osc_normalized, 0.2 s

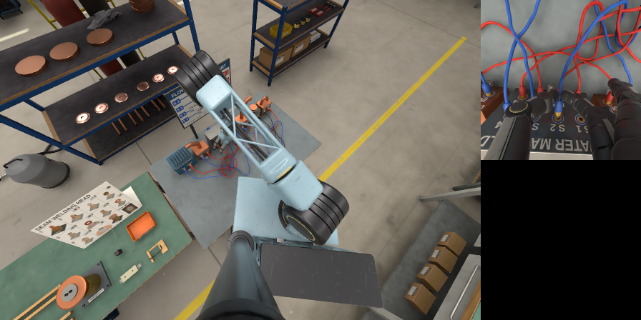R 562 360 123, 8 9 -99, -74 67 0, 1, tips 0 -15 177, 30 94 176, 0 10 179, -30 94 177. Base. Head 5 68. Camera -3 209 1174, 38 4 -92, 10 -100 0

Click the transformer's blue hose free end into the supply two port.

[0.027, 0.022, 0.000, 0.000, 0.000, 0.000, 1.00, 0.000, 0.000, 0.000, 0.000, 0.000, 0.000, 0.000, 0.000, 0.000, 0.000, 0.000, 0.000, 0.000, 0.000, 0.000, 0.000, 0.000]
